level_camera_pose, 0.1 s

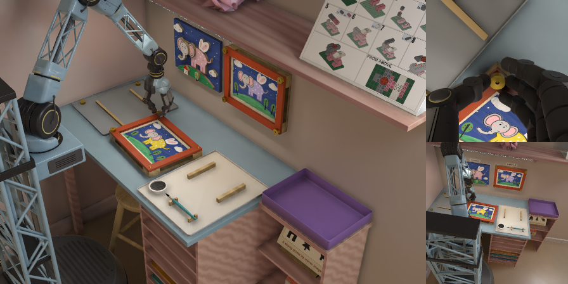R -246 1413 2247, 0 100 0, 98 0 -22, 22, tips 0 -22 176, 30 14 177, 0 23 179, -30 14 177. Base. Camera 1482, 0 58 82, 100 0 0
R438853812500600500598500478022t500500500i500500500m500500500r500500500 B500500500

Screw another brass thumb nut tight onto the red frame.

R438853811500600500578500438008t500505498i500502500m500492498r500501500
